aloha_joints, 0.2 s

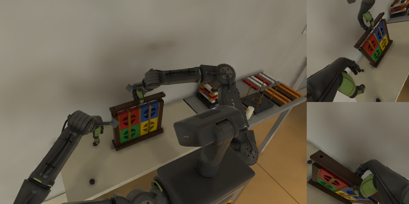R joints 127 16 -107 91 90 -73 76, 520 -4 1053, 1 0 -100, 100 -1 1, 26, tips 15 26 124, 23 67 125, 7 67 126, -10 43 56, -22 42 51. L joints 126 74 -93 124 100 -77 29, 387 247 1053, 0 -1 -100, -91 42 0, 37, tips 15 -20 124, 24 -73 125, 6 -73 126, -10 -40 66, -21 -39 60. Torso joints 319. Base. Camera -190 346 1736, 64 -40 -66, -49 -87 5
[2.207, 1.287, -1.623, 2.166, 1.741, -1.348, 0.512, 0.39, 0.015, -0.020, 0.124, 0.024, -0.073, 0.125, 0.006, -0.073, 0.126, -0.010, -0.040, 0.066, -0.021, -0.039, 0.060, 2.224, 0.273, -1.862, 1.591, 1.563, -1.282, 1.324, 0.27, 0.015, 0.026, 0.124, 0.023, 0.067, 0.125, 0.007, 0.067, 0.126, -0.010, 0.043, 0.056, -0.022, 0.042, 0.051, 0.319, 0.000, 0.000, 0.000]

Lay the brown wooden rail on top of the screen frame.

[2.207, 1.287, -1.622, 2.166, 1.741, -1.348, 0.512, 0.39, 0.015, -0.020, 0.124, 0.024, -0.072, 0.125, 0.006, -0.073, 0.126, -0.010, -0.040, 0.066, -0.021, -0.039, 0.060, 2.219, 0.276, -1.866, 1.601, 1.554, -1.278, 1.332, 0.12, 0.017, 0.053, 0.115, 0.022, 0.052, 0.121, 0.006, 0.052, 0.120, -0.010, 0.043, 0.056, -0.021, 0.041, 0.051, 0.319, 0.000, 0.000, 0.000]
